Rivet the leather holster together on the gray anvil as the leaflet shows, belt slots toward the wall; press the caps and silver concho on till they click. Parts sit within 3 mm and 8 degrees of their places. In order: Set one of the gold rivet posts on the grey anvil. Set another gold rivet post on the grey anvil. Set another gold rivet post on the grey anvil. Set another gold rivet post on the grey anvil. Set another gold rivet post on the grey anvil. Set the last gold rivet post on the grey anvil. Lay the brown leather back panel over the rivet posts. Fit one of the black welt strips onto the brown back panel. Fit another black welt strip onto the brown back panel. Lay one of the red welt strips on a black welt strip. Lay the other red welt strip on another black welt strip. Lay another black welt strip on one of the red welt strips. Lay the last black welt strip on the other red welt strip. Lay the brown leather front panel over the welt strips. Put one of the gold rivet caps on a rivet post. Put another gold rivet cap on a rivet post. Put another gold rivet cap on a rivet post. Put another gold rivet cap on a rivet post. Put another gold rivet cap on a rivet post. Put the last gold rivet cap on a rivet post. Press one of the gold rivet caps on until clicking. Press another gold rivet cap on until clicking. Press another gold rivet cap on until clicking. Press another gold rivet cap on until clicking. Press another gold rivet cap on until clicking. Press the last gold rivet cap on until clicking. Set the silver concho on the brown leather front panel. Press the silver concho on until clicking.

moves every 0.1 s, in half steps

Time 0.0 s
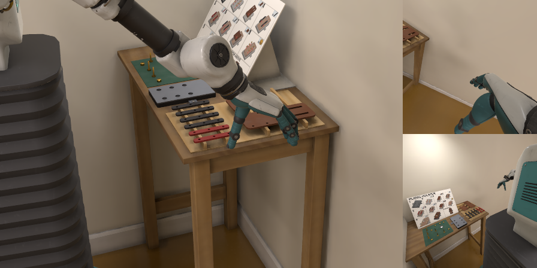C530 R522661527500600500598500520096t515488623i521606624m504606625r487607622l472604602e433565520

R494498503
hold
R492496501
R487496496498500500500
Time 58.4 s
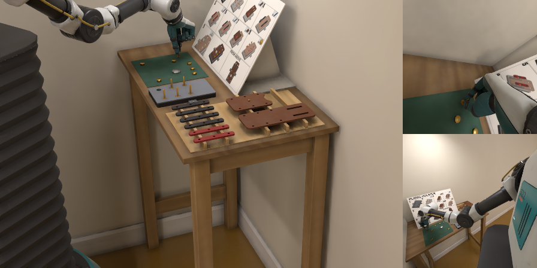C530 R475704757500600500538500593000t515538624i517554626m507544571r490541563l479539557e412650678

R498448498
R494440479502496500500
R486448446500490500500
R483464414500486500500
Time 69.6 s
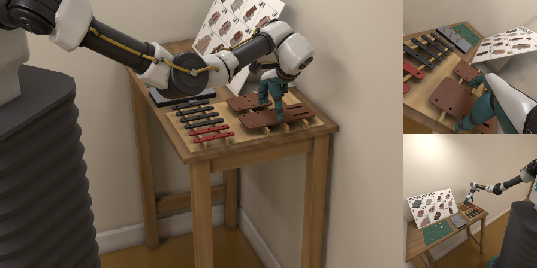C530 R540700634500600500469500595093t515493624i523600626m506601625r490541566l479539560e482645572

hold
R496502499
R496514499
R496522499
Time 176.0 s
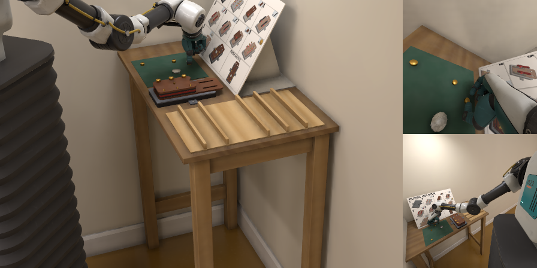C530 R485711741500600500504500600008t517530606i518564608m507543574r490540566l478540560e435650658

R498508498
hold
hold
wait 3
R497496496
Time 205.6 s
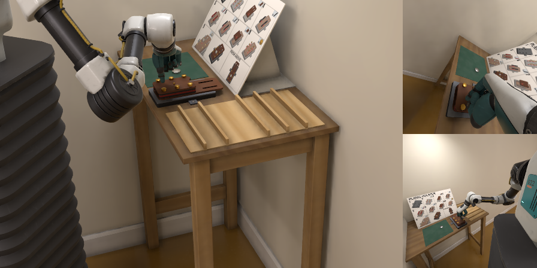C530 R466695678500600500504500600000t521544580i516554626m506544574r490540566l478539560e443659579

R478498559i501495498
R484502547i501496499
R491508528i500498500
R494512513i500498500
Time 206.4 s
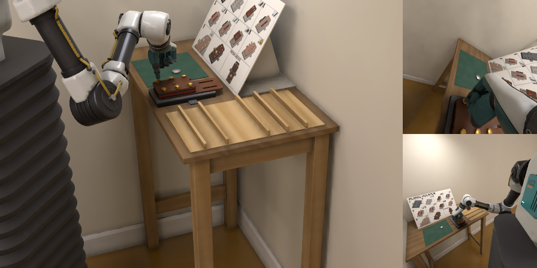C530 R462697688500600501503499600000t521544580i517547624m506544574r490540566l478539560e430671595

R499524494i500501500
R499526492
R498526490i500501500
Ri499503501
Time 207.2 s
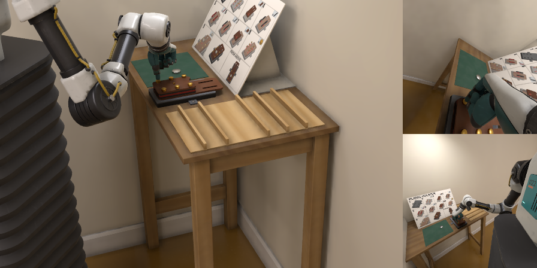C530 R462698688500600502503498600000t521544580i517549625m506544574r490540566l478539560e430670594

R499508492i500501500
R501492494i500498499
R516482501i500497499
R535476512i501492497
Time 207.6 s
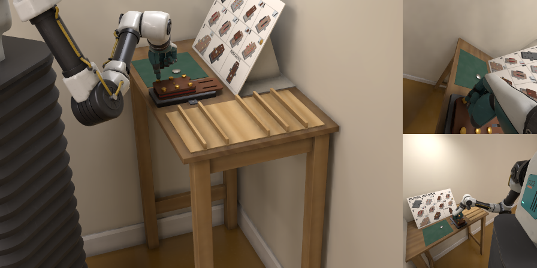C530 R463697688500600500503500600000t521544580i517549625m506544574r490540566l478539560e432670594

R542482519i500497499
R540492521i500501500
R525504516
R514512508i500502501
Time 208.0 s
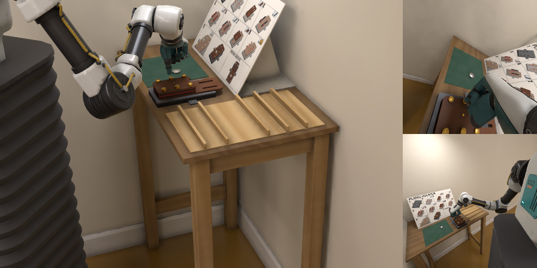C530 R471695691500600500503500600000t521544580i517547624m506544574r490540566l478539560e438667598

R502516502
R499516496
R497516494
R497520494
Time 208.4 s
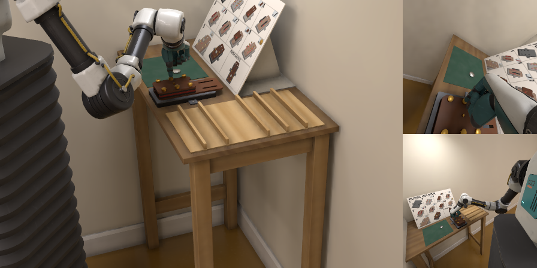C530 R472697691500600501503499600000t521544580i517548625m506544574r490540566l478539560e438668598

R499524494
R499526492
hold
Ri499500500
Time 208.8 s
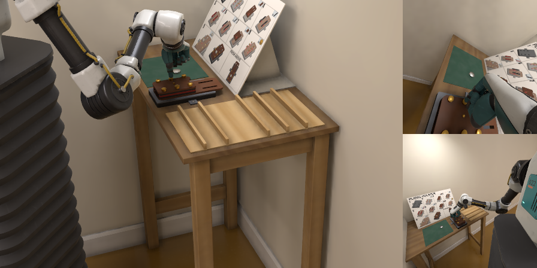C530 R472698692500600502503498600000t521544580i518547624m506544574r490540566l478539560e437668598

hold
hold
R499502492
R502484486
R510478466
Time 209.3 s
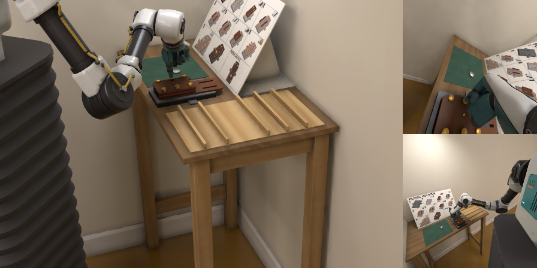C530 R472697690500600501503499600000t521544580i517550625m506544574r490540566l478539560e439667597

R518478442
R519486436i500499500
R514494443
R508504464
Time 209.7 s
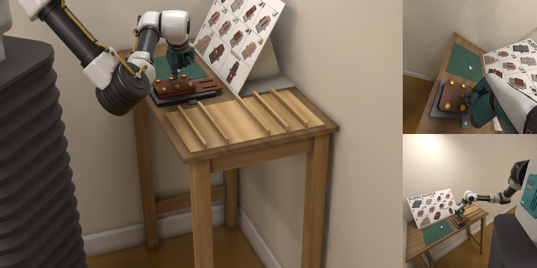C530 R476695679500600500503500600000t521544580i517548624m506544574r490540566l478539560e450654580

R503512481
R499518496
R500520498
R500518498
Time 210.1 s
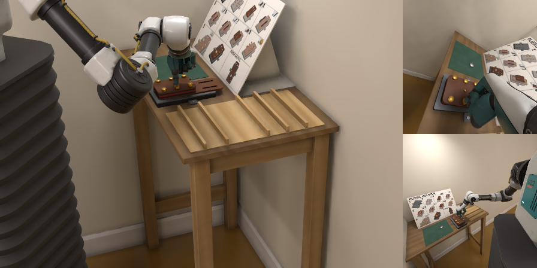C530 R476697677500600501503499600000t521544580i518546624m506544574r490540566l478539560e451651577

R501522494
R501524492
R501526492
R501528492
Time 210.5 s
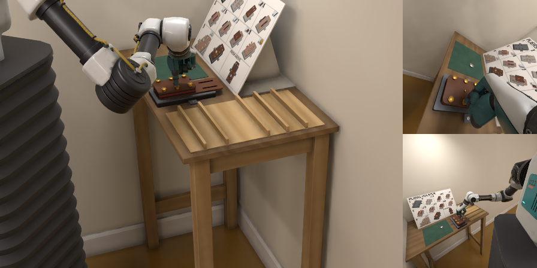C530 R476698677500600502503498600000t521544580i518544623m506544574r490540566l478539560e451651577

Ri499504502
Ri499506502
Ri499507502
Ri499506502
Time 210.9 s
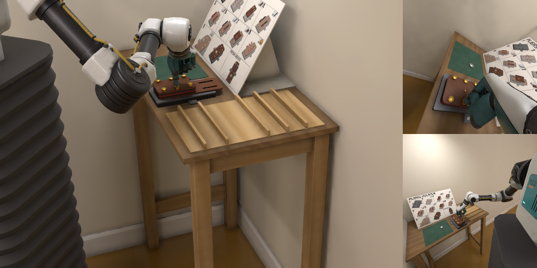C530 R476698677500600502503498600000t521544580i518544623m506544574r490540566l478539560e450652577

R501518492i499509503
R501502492i498510503
R510490498i499507502
R528480509i499506502
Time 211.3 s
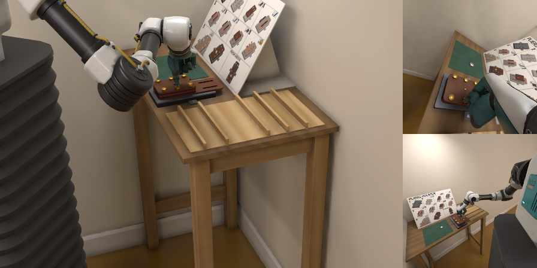C530 R477697676500600501503500600000t521544580i517549625m506544574r490540566l478539560e452649576

R540478519i499504501
R540488521i500499500
R530500519
R516510511i500498499
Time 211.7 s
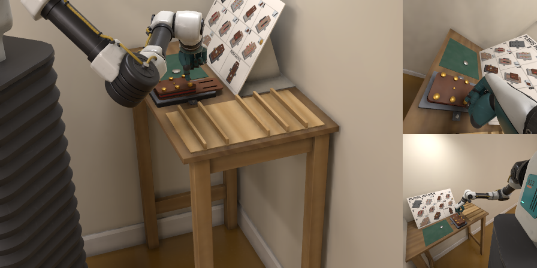C530 R485695679500600500503500600000t521544580i517549625m506544574r490540566l478539560e454650581

R507514503
R502516498
R499516496i500499500
R499520494
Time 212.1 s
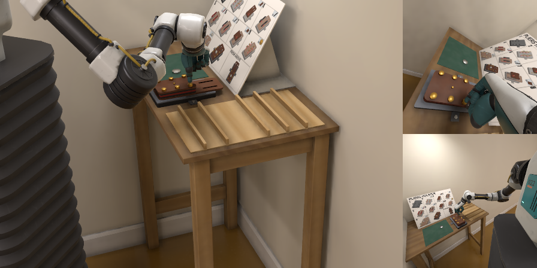C530 R486697680500600501503499600000t521544580i517546624m506544574r490540566l478539560e453652583

R499524494i500499500
R499524494i500501500
R501526492
hold
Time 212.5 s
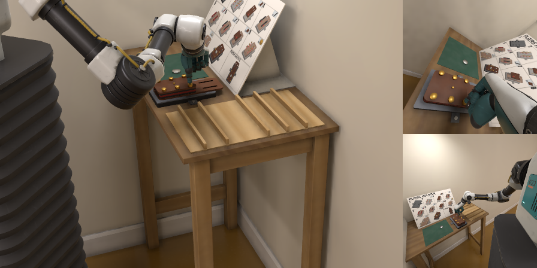C530 R486698680500600502503498600000t521544580i518545624m506544574r490540566l478539560e453653583

Ri499504501
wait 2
R498510490i500502501
R499494492
R494484509i499503501
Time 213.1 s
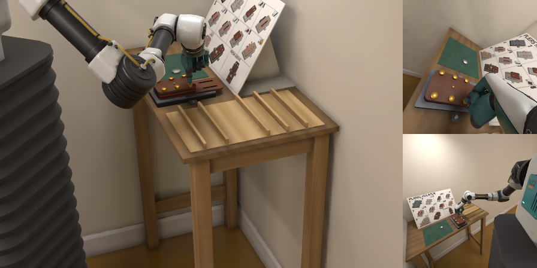C530 R486697679500600501503499600000t521544580i517548625m506544574r490540566l478539560e454651582

R487478533
R479478554i500501500
R477488563i500499500
R478496559
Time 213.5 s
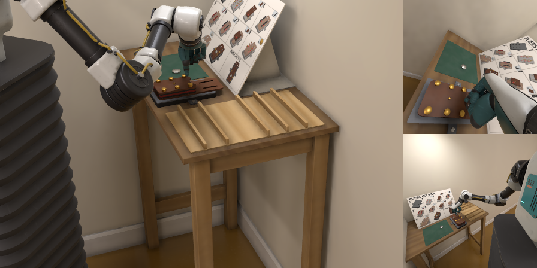C530 R483695688500600500503500600000t521544580i517547624m506544574r490540566l478539560e448660594

R484502546
R491508528
R496512511
R496514501
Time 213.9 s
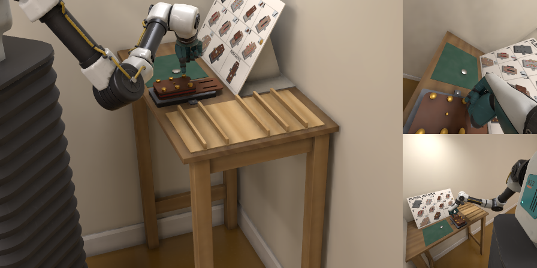C530 R481696694500600500503500600000t521544580i517548625m506544574r490540566l478539560e443665603

R497516496
R497518496i500499500
R497522494
R499524492
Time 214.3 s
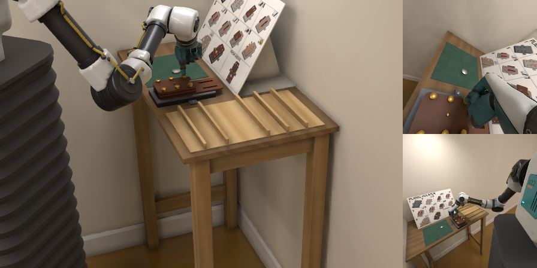C530 R481698695500600502503498600000t521544580i517548625m506544574r490540566l478539560e442665603

R498526490
Ri500501500
hold
Ri500502501
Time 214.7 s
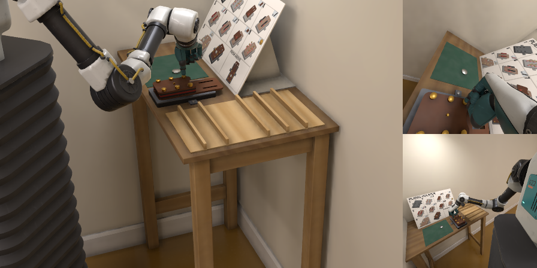C530 R481698695501600502503498600000t521544580i517547624m506544574r490540566l478539560e443665602

Ri500501500
hold
R498520490i499503501
R498506490i499503501
